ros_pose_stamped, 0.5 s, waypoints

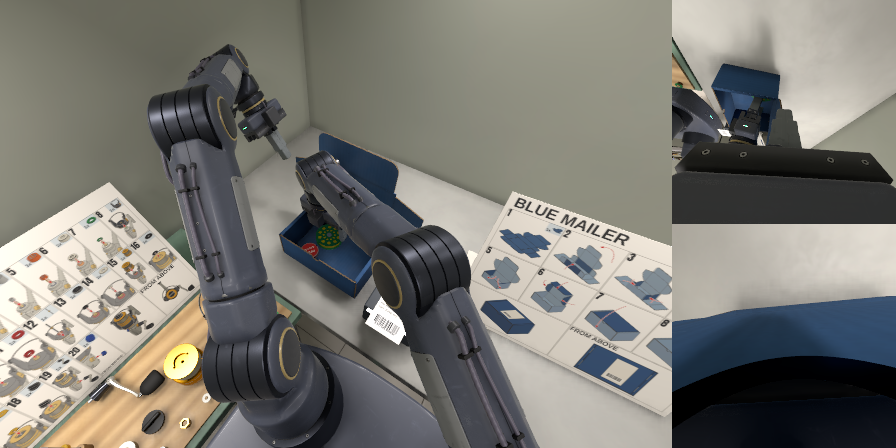R 416 312 52, 15 -1 -99, -5 -100 0, 81. L 469 479 188, 4 -53 -85, 100 9 -1, 0. Base. Head 33 52. Camera 36 44 667, 52 33 -79, 54 -84 0
right_pose: {position: {x: 0.4163, y: 0.3121, z: 0.0515}, orientation: {x: 0.997, y: -0.026, z: 0.073, w: 0.001}}
right_gripper: {position: 0.0809}
left_pose: {position: {x: 0.4689, y: 0.4791, z: 0.1884}, orientation: {x: 0.647, y: 0.710, z: -0.191, w: 0.202}}
left_gripper: {position: 0.0000}
base: {forward: 0.0000, left: 0.0000, turn_left: 0.000}
head: {pan: 0.574, tilt: 0.907}

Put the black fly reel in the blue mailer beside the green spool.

right_pose: {position: {x: 0.3763, y: 0.2864, z: 0.1246}, orientation: {x: 0.997, y: 0.000, z: 0.071, w: 0.001}}
right_gripper: {position: 0.1019}
left_pose: {position: {x: 0.4688, y: 0.4792, z: 0.1882}, orientation: {x: 0.647, y: 0.710, z: -0.191, w: 0.202}}
base: {forward: 0.0001, left: 0.0000, turn_left: 0.000}
